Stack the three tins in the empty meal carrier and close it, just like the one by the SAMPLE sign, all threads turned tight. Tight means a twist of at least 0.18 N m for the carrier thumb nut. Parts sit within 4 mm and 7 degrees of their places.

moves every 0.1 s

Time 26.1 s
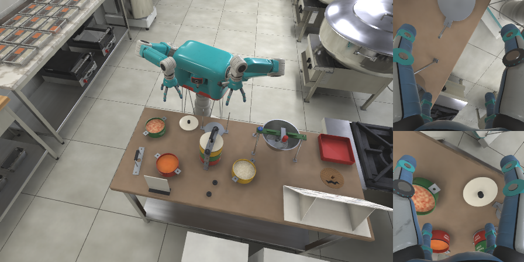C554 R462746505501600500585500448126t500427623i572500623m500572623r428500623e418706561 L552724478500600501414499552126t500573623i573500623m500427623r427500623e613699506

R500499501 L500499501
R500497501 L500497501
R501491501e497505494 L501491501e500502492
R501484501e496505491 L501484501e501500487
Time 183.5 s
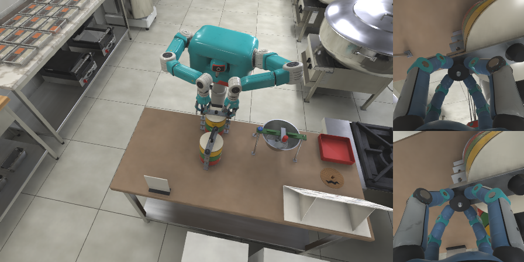C554 R510750474500600500537500407025t500482623i520500623m500520623r482500623e460704526 L550749467500600500407500463025t500519623i519500623m500481623r481500623e621680473

R500498501500447500500t500496499i503500499m500504499r496500499 L500498501500447500500t500503500i504500500m500496500r496500500e497491503
R501499501500448501500t500503501i499500500m500499500r503500501 L500499501500448501500t500497501i496500500m500501500r500500501
R501499501500465501500t500505499i491500497m500491497r507500498 L500499501500465501500i496500500m500500501r499500500
R501499501500488500500t500510496i484500493m500483493r515500493 L501499501500488500500m500501500
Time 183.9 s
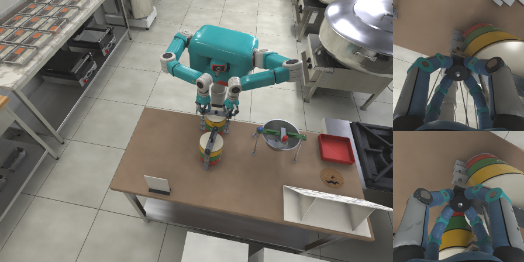C554 R510750474500600500583500445023t500484623i519500622m500520623r483500623e460704526 L550749467500600500445500416025t500518624i519500623m500480624r479500623e620677474

R500499501500518500500t500512493i479500489m500478489r520500488e499496501 L500498501500518500500t500498498i496500498m500504498r505500498
R500498502500543500500t500509495i484500492m500483492r516500492 L500499502500543499500t500495497i491500496m500510496r510500496
R500497501500554500500m500482491 L500499502500554499500t500493496i489500495m500511495r512500496
R500498501500552500500t500507497i487500494m500486494r512500494 L500498501500552500500t500494498i491500496m500508497r508500497e501505498
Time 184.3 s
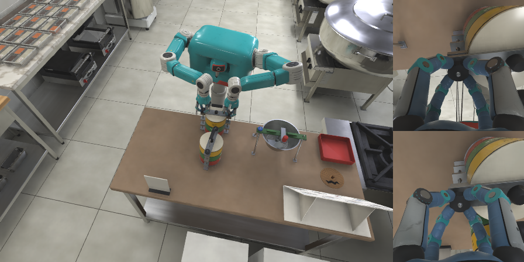C554 R510750474500600500537500407021t500484622i518500622m500519622r484500622e460704526 L549749467500600500407500463022t500517623i518500623m500482623r482500622e620680473

R500498501499535500500t500503499i495500498m500495498r504500498 L500498501500535500500t500499499i498500499m500502499r502500499
R500498501499512500500t500499500i501500500m500501500r499500500 L500498501499512500500t500502500i501500500m500498500r498500500
R499498500500482500500t500498500i502500500m500502500r498500500 L500498501500482500500t500503500i503500500m500497500r497500500
R499498500500457500500t500497500i503500500m500503500r497500500 L501498501500457501500t500504500i504500500m500496500r496500500
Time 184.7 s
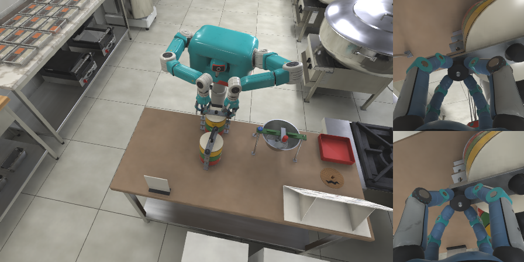C554 R510750474500600500536500407025t500482622i521500623m500521623r482500622e460704526 L550749467500600500407500463027t500520623i520500623m500479623r480500622e620680473

R500499501500446500500m500503500 L501499501500446501500t500504500i504500500m500496500r496500500
R500499502500448500500t500498501i501500501m500497501r502500501e500499500 L500499501500448500500t500496500i496500500m500504500r503500500e497492503
R501498501500465501500t500498501i501500501 L500499501500465500500t500496500i495500500m500504500r503500500
R501498501500487500500 L500498501500487500500r503500501
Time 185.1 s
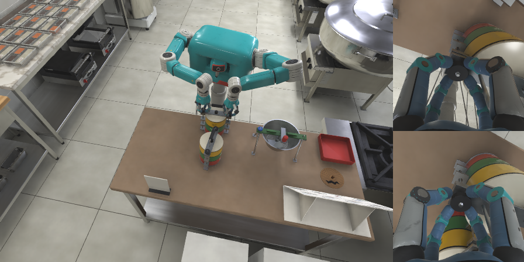C554 R510750474500600500584500445028t500480623i523500623m500521624r482500623e460704526 L549749467500600500445500416025t500519623i519500623m500480623r480500622e620677474

R501499502500518500500t500502499i496500498m500495497r503500498 L501498501500518500500t500496500i499500500m500505500r503500501
R500499502500543500500t500508497i487500495m500488494r511500495 L500499502500543500500t500501500i501500500m500499500r504500500
R500499501500553500500t500514494i480500491m500481490r518500490 L500499502500554500500t500497499i494500498m500505498r504500498e502507497
R500498501500552500500t500512494i482500491m500480489r519500489 L501499501499552499500t500496498i492500497m500507497r506500497
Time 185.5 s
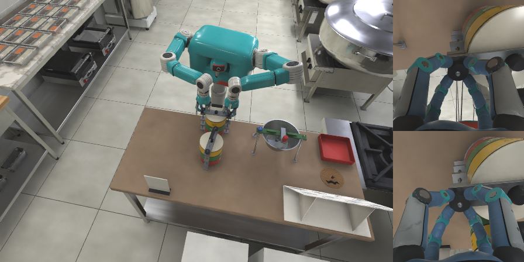C554 R510750474500600500537500407021t500484621i519500622m500519623r484500622e460704526 L550749467500600500407500463024t500518623i519500623m500481623r482500623e620679473

R500498501500536500500t500506497i488500494m500486493r512500493 L500499501499535499500t500498499i497500499m500502499r501500499
R500498501500513500500t500498500i497500499m500497498r501500499 L500498501500512500500t500501500i502500500m500499500r498500500
R500497501500482500500t500492501i505500501m500505500r492500501 L500498501500482501500t500503500i503500500m500497500r497500500
R500498501500457500500t500492502i506500502m500506501r491500502e500499500 L501499501500457501500t500504500i504500500m500496500r496500500
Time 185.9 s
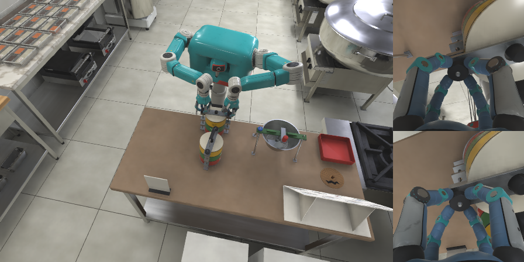C554 R510750474500600500537500407028t500479622i521500622m500521622r481500622e460704526 L549749467500600500407500463027t500520623i521500623m500479623r480500623e621680473

R500498501500446500500i505500501m500506501r491500501 L501499501500446500500t500505500i505500500m500495500r495500500e497490504
R500498501500448500500t500503501i498500501m500497501r503500501 L500498501500448500500t500496500i495500500m500504500r504500500
R500499501500465500500i495500500m500496500r505500500 L500498501500465500500t500495500i494500500m500505500r505500500
R501499501500488500500t500506500m500495500 L500499501500488501500r505500500
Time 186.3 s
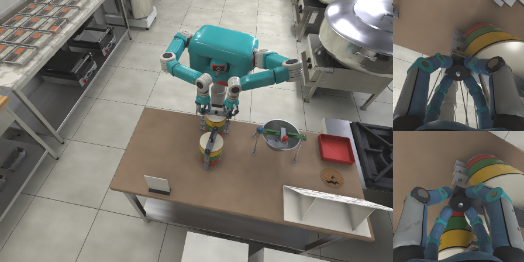C554 R510750474500600500584500445028t500480623i521500623m500522623r480500624e460704526 L550749467500600500446500416025t500519623i519500624m500480623r481500623e620677474

R501499501500518500500t500506500i494500500m500499500r506500500 L500499501500519500500t500499500i496500500m500505500r505500500
R500499502500543500500t500501499i498500499m500498499r502500499 L500498501500543500500t500496498i492500496m500507497r506500497
R500499501500554500500t500504498i493500497m500492497r507500497e499497501 L500499501500553499500t500491495i485500492m500513493r513500493e502507497
R500499501500552500500t500504497i492500496m500491496r508500496 L500499501500552499500t500491496i486500493m500512494r512500494
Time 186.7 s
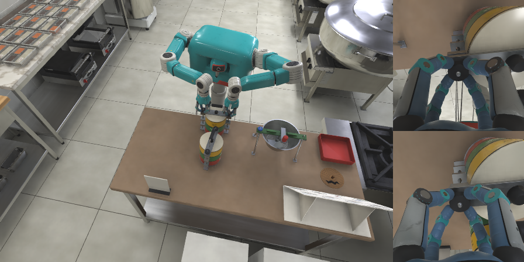C554 R510750474500600500537500407024t500483623i519500623m500520623r482500623e460704526 L550749467500600500407500463022t500518623i518500623m500482623r482500623e620680473

R500498501499535500500t500502500i497500499m500497499r502500499 L500498501500536500500t500498499i496500499m500503499r504500499
R499498501499512500500t500499501i501500501m500502501r498500501 L500498501500512500500t500502501i502500501m500498501r498500501
R499498501500482500500t500497501i503500501m500504501r497500501 L500498501500482500500t500504501i504500501m500497501r497500501
R500499500500458500500t500496500i504500500m500505500r495500500 L500498501500457501500t500504500i505500500m500496500r496500500e499492503
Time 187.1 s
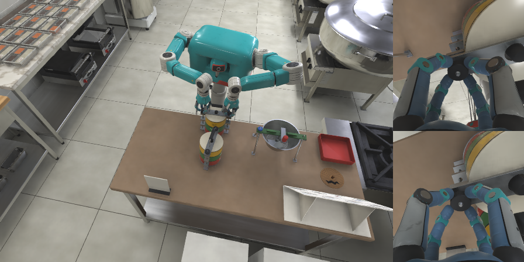C554 R510750474500600500537500407028t500481623i521500624m500522624r481500624e460704526 L549749467500600500407500464027t500520623i520500624m500480624r480500624e620681473

R501499500500447500500t500495500i504500500m500505500r494500500 L501499501500447501500t500505500i505500500m500495500r495500500
R501498501500447501500t500504499i494500499m500494499r505500499 L501499501500448500500t500494500i494500499m500506500r505500500
R501498502500465501500t500506500m500494500r506500500 L500499501500465500500t500495500i493500499m500506500r506500500
R500499501500488500500t500505500r506500500 L500498501500487500500t500494499
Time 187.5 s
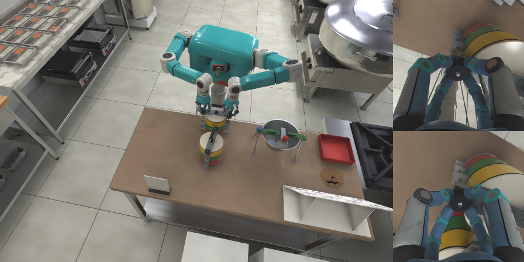C554 R510750474500600500584500445025t500483623i519500624m500521624r481500624e460704526 L550749467500600500445500416024t500518624i519500624m500481624r481500624e620678474

R500499501500518500500t500500499i498500499m500498499r501500499e499497501 L500498501500518500500t500497498i494500497m500506497r505500497
R500499501500543500500t500505497i490500495m500490495r509500495 L500499501500543500500t500491496i486500493m500514493r513500493e501504499
R500499501500553500500t500510494i483500491m500482491r516500491 L501499501499553500500t500486493i479500488m500521488r519500489
R500498501500552500500t500509496i486500493m500486493r514500493 L500498501499552500500t500489495i484500492m500516492r516500492
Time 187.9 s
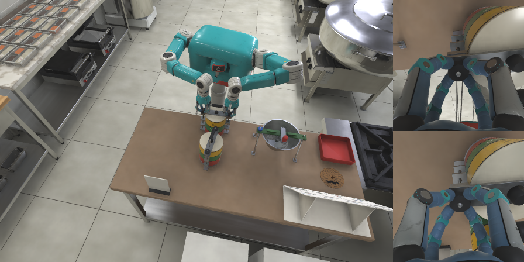C554 R510750474500600500537500407022t500484622i518500623m500520623r483500622e460704526 L550749467500600500407500463021t500517623i518500623m500483623r483500623e620679473

R500498501500535500500t500502500i496500499m500496499r504500499 L500498501500535499500t500497498i495500498m500505498r505500498
R499498500499513500500t500498501i502500501m500502501r498500501 L500497501500512500500t500502501i502500501m500498501r498500501
R499498500499483500500t500497501i503500501m500504501r496500501 L500498501500482500500t500503500i503500500m500497500r497500500
R500499500500457500500t500496500i504500500m500505500r495500500 L500498501500458500500t500504500i504500500m500496500r496500500
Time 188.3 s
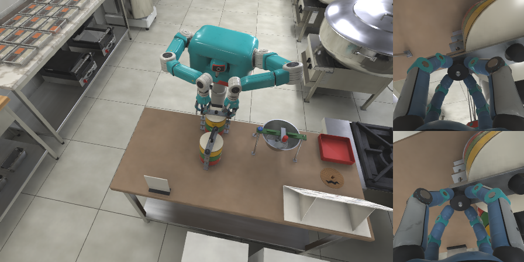C554 R510750474500600500536500407027t500482623i521500624m500522624r481500623e460704526 L550749467500600500407500463026t500520623i520500623m500480624r481500623e621681473

R500499501501446500500t500495500i504500500m500505500r494500500e500499500 L500499501500447500500t500505500i505500500m500495500r495500500e497490504
R500499501500448500500t500504500i494500499m500494499r505500500 L500499501500448501500t500495500i495500500m500505500r505500500
R501498501500465500500t500505500m500494499r505500500 L501498501500465501500t500495499i493500498m500508498r507500498
R501498501500488500500m500494500 L501498501500488500500t500497500i496500500m500504500r503500500
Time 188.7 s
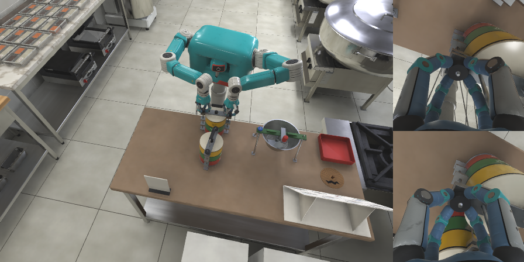C554 R510750474500600500584500445025t500483623i519500624m500522623r481500624e460704526 L550749467500600500446500416024t500519623i519500623m500481624r482500623e620677474

R501498501500518500500t500501499i497500498m500497499r502500499 L500499501500518500500t500497499i496500498m500504498r503500499
R500499501500543500500t500506496i489500494m500490495r510500495 L500498501500543500500t500493497i490500496m500510495r510500496
R500499501500554500500t500511494i481500490m500482491r517500491 L501498501499554499500t500489495i484500492m500516492r515500493e502506497
R501498500499553500500t500513493i478500488m500478488r519500489 L500499500499552499500t500487493i481500490m500518491r517500491
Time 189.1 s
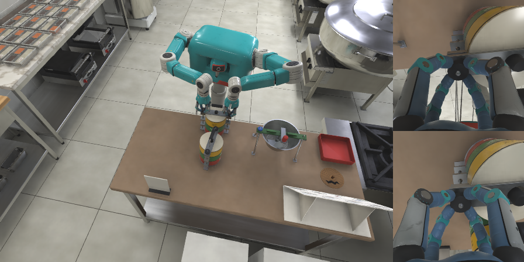C554 R510750475500600500537500407023t500485622i519500623m500521623r484500622e460704526 L550749467500600500407500463022t500518623i519500623m500482623r483500623e620680473

R500498500499534500500r517500491 L500498500500533500500t500486493i480500489m500519490r518500490
L500498500500512500500t500486493i478500488m500521489r519500489
L500498500500503500500
R500498499500501500500
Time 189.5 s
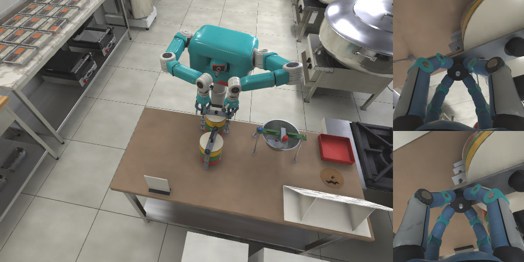C554 R510750475500600500519500402022t500485622i518500623m500521623r484500622e460704526 L550749467500600500402500482022t500518623i519500623m500483623r483500622e620681472

hold
L500498501
R500499500500500500500
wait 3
R500499501
Rm501478488r516501491
Ri479501489m501479489
Ri479501489m501479489r516501492
Rt500510495i480501490m501479490r515501492 Li479501489m501519490r518501491
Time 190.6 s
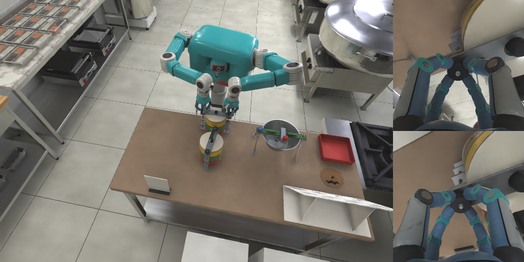C554 R510750475500600501519500402022t500486622i518500623m500521623r484500622e460704526 L550749467500600500402500481022t500518623i519500623m500483623r483500622e621681472

R500498500500502500500t500505498i490500496m501490496r508500497 L500498501500502500500t500493497i489500496m500510496r509500496
R500498499500504500500t500499500i500500501m500500501r500500501 L500498501500504500500t500501500i500500501m500500501r499500500
R500498499499490500500t500498500i501500500m500502500r498500500 L500498501500490500500t500502500i501500500m500499500r498500500
R500498499499466500500t500498499i502500499m500503499r497500499 L500498501500466500500t500503500i502500500m500498500r497500500
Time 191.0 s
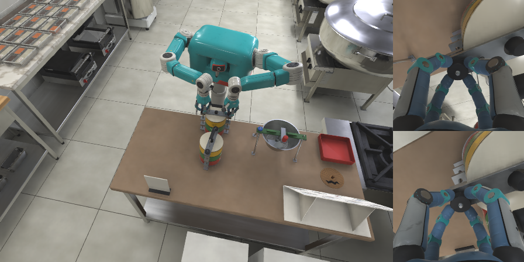C554 R510750475500600500523500403026t500483622i520500624m500522624r483500623e460704526 L550749467500600500403500477025t500520623i520500624m500481624r482500623e621681472

R500498500500450501500t500497499i503500499m500504499r497500499 L500499501500450501500t500503500i503500499m500496499r497500500
R500498501500445501500t500498501i501500500m500501500r498500501 L501499501500445501500t500501500i501500499m500499499r499500500e498491504
R501499501500457500500t500502501m500496500r497500501 L501499501500457500500t500495500i494500499m500505499r504500500
R500499501500478500500t500502501m500491500 L500498501500478500500t500495500i495500500m500505500
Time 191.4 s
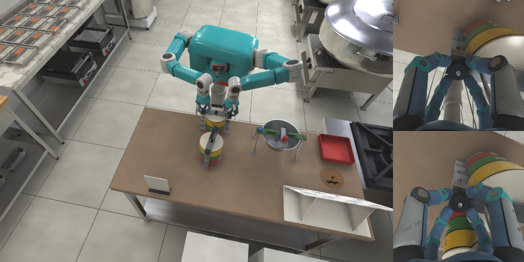C554 R510750474500600500581500442029t500481623i522500623m500524623r480500623e460705526 L550749467500600500442500419027t500521623i521500623m500480623r480500623e620678474

R500499501500506500500t500503500m500496500 L500499501500506500500t500497500i495500500
R501498501500534500500i495500498m500497498r504500498e499497501 L501499501500535500500t500496498i494500497m500504498r504500498
R500498501500551500500t500507496i487500494m500489494r513500495 L501499501500551499500t500491495i486500493m500513493r512500494
R500498501499556500500t500511494i482500491m500484492r518500492 L500499501500555499500t500488493i481500490m500517490r517500491
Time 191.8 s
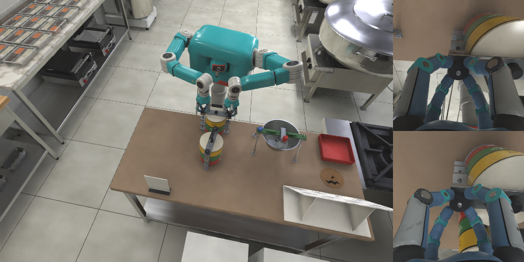C554 R510750474500600500553500415023t500484623i519500622m500520622r482500621e460704526 L550749467500600500415500447022t500518623i518500623m500483623r483500623e620680473

R500499501500543500500t500505498i493500498m500493498r506500498 L500499501500543500500t500495498i492500497m500507497r507500497
R499498500500523500500t500498501i503500501m500501501r496500501 L500498501500523500500t500502501i502500501m500498501r498500501
R499498500500495500500t500497501i505500501m500503501r494500501 L500498501500495500500t500503501i504500501m500496501r497500501e499496502
R499499500500466500500t500496501i506500501m500504501r493500501e500499500 L500499501500466501500t500504501i505500501m500495501r496500501
